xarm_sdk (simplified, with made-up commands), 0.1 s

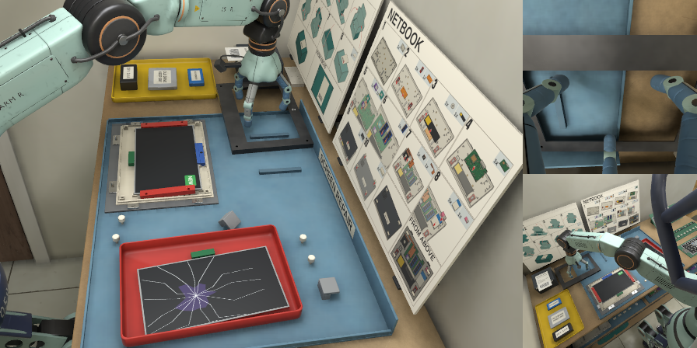R 596 300 41, 0 6 -100, 56 83 5, 108, tips 0 -62 147, 54 31 147, -54 31 147. Base. Camera 297 -645 662, 25 73 -64, 96 -28 6
arm.set_servo_cartesian([596.3, 300.2, 41.2, 177.3, -2.0, 145.8])
arm.set_gripper_position(646)
arm.move_thumb(0.0, -62.0, 146.5)
arm.move_index(53.8, 30.9, 146.6)
arm.move_middle(-53.7, 31.0, 146.6)
base.move(0.0, 0.0, 0.0)

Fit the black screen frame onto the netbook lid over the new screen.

arm.set_servo_cartesian([597.0, 301.0, 36.7, 177.2, -1.9, 145.8])
arm.set_gripper_position(648)
arm.move_thumb(0.0, -62.1, 146.2)
arm.move_index(54.1, 30.6, 146.4)
arm.move_middle(-54.0, 30.7, 146.4)
base.move(0.1, 0.2, 0.0)
